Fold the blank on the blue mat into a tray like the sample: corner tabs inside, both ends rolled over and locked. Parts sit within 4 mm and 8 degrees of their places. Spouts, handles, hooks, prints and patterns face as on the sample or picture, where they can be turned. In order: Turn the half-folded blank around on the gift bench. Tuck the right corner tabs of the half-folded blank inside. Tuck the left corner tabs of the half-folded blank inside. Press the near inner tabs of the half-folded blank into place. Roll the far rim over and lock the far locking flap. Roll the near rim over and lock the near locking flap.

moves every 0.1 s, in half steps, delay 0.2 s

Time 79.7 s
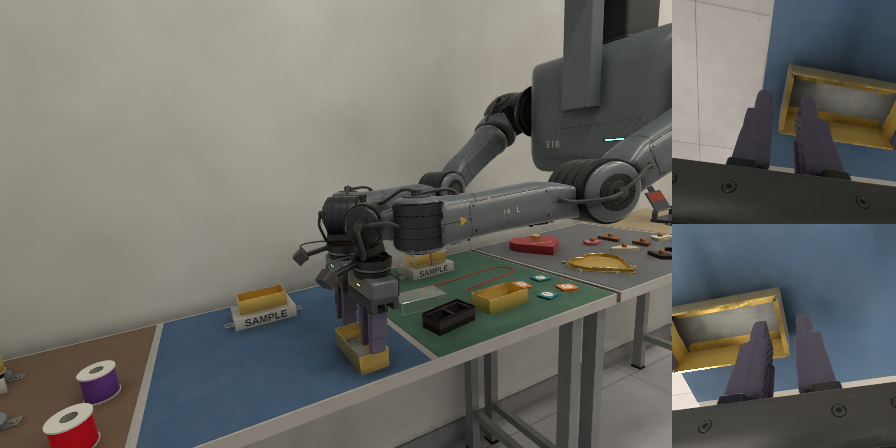C511 R498580414493600497464500593022e566527470 L508580386493600497464500593022e599522384

R495466552491500525500 L531464455491500525500
R494472545492500523500 L527472462490500522500
R495480531496500516500 L515482476494500515500
R497492514499500506500 L505492491
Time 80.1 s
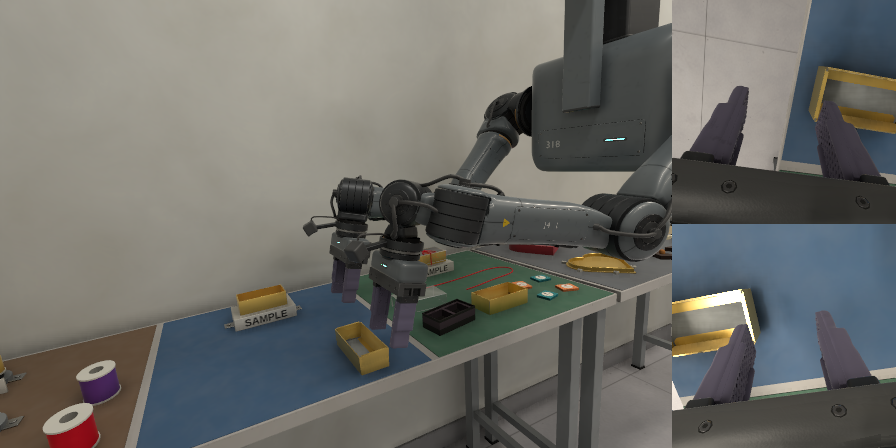C511 R497572425476597491464500593058e574538474 L515572377475596491464500593060e610537383

R496498503
hold
hold
hold
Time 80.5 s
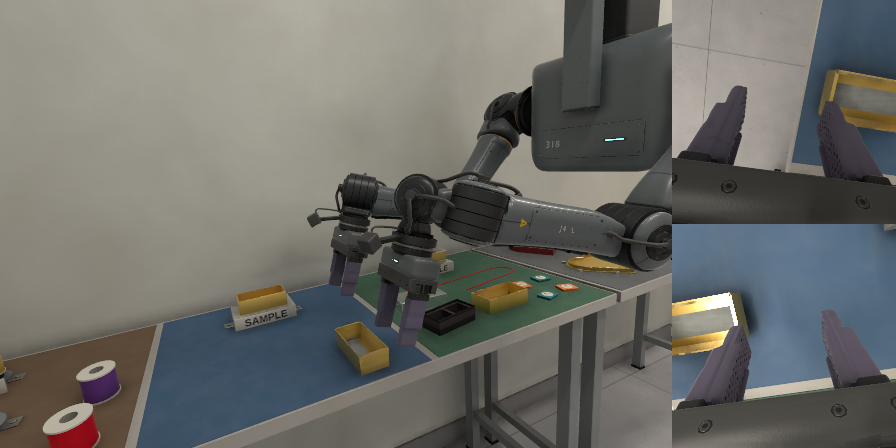C511 R496570427471595489464500593060e577542477 L516570375471595489464500593060e614541382

hold
hold
hold
hold
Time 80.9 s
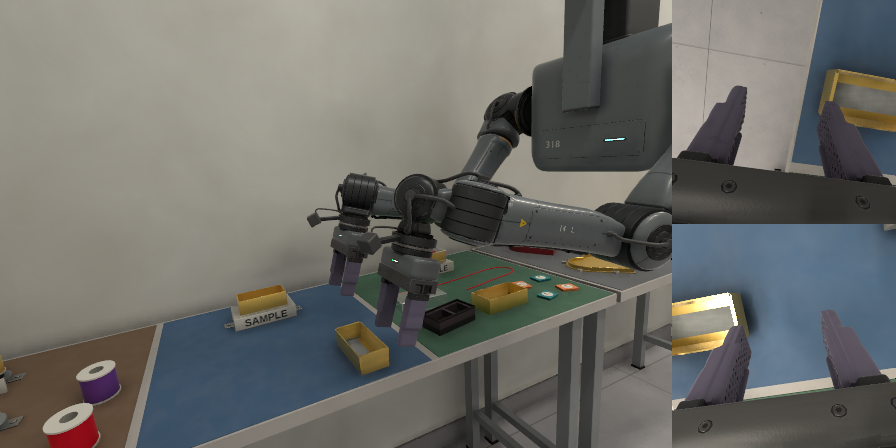C511 R496570427471595489464500593060e576542477 L516570375471595489464500593060e614541382

hold
hold
hold
hold
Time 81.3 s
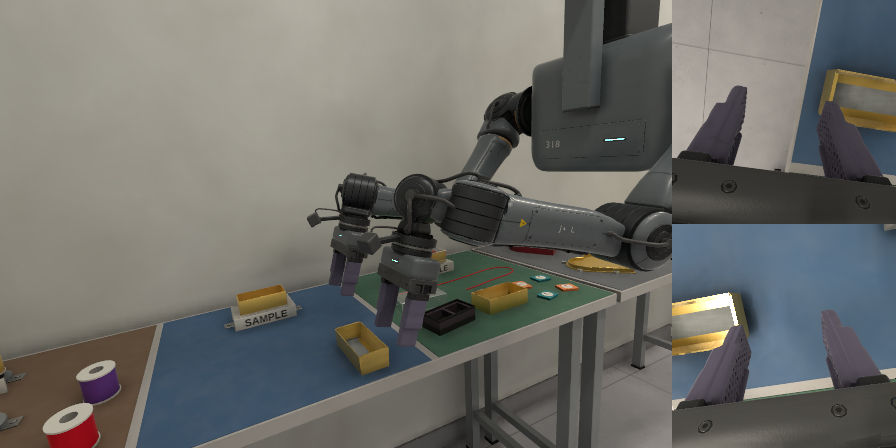C511 R496570427471595489464500593060e576542477 L516570375471595489464500593060e614541382

hold
hold
hold
hold
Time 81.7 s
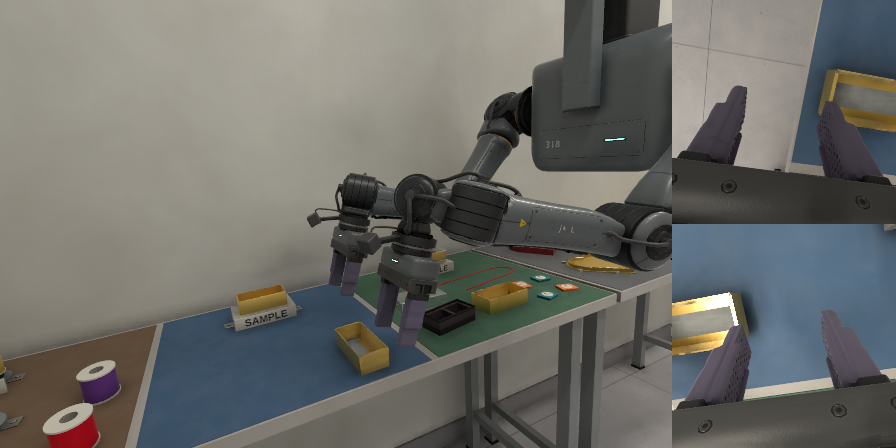C511 R496570427471595489464500593060e576542477 L516570375471595489464500593060e614541382

done
